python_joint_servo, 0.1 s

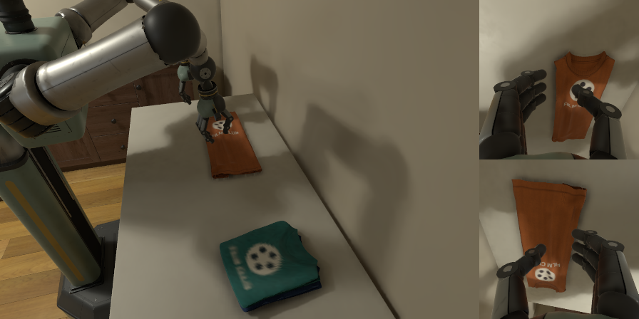R joints 116 23 -116 111 -66 10 -7, 508 -89 125, 12 1 -99, -99 -6 -12, 41, tips 0 -30 145, 23 28 147, 0 29 147, -23 28 146. L joints 115 43 -115 118 -73 7 -23, 496 203 124, 12 -1 -99, 99 -12 12, 41, tips 0 30 145, 23 -28 147, 0 -29 147, -23 -29 147. Torso joints 636. Base. Camera 317 -866 666, 25 73 -64, 94 -34 -1
right.servo_j([2.033, 0.397, -2.023, 1.939, -1.161, 0.178, -0.122])
right.gripper.move(0.041)
right.move_thumb(0.000, -0.030, 0.145)
right.move_index(0.023, 0.028, 0.147)
right.move_middle(0.000, 0.029, 0.147)
right.move_ring(-0.023, 0.028, 0.146)
left.servo_j([2.011, 0.745, -2.001, 2.060, -1.266, 0.114, -0.406])
left.gripper.move(0.041)
left.move_thumb(0.000, 0.030, 0.145)
left.move_index(0.023, -0.028, 0.147)
left.move_middle(0.000, -0.029, 0.147)
left.move_ring(-0.023, -0.029, 0.147)
torso.move(0.636)
base.move(0.000, 0.000, 0.000)

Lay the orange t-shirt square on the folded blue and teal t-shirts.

right.move_middle(0.000, 0.029, 0.146)
left.servo_j([1.999, 0.701, -1.984, 2.052, -1.260, 0.119, -0.411])
left.move_thumb(0.000, 0.031, 0.145)
left.move_middle(0.000, -0.028, 0.147)
left.move_ring(-0.023, -0.030, 0.146)
base.move(0.007, -0.001, 0.036)
